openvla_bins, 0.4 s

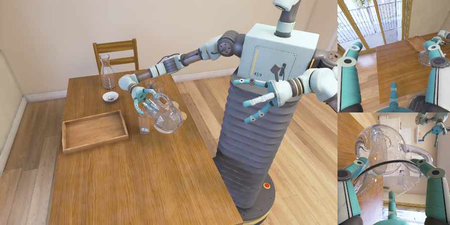R -90 -36 1254, 65 59 -49, -34 -35 -87, 110, tips 0 -70 146, 47 20 148, -62 28 148. L 258 -36 811, -94 28 21, -16 -88 45, 142, tips 0 82 147, 71 -41 147, -71 -41 147. Camera 1012, 0 -77 -64

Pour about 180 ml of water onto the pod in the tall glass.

126 126 128 123 133 122 171 128 128 128 128 128 128 128 128 128 128 128 128 128 128 128 255 128 128 128 128 128 128 128 128 128
